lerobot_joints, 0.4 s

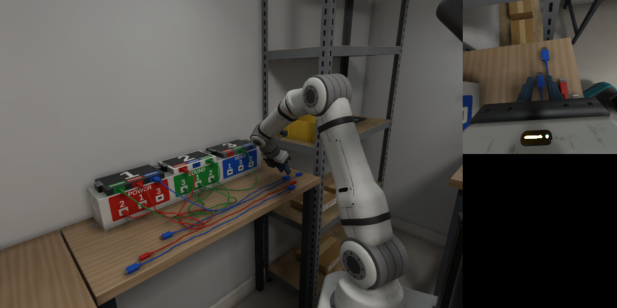R joints 39 22 102 -45 55 101, 400 -446 42, -25 -54 -80, -91 41 1, 28. Torso joints 309. Camera 94 611 481, 44 -84 -31, -89 -45 -5
{"j1.pos": 39.3, "j2.pos": 22.0, "j3.pos": 102.1, "j4.pos": -45.1, "j5.pos": 55.1, "j6.pos": 101.4, "grip.pos": 25, "t1.pos": 309.2}

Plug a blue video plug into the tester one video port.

{"j1.pos": 39.2, "j2.pos": 24.1, "j3.pos": 102.1, "j4.pos": -45.4, "j5.pos": 54.2, "j6.pos": 103.6, "grip.pos": 25, "t1.pos": 309.2}
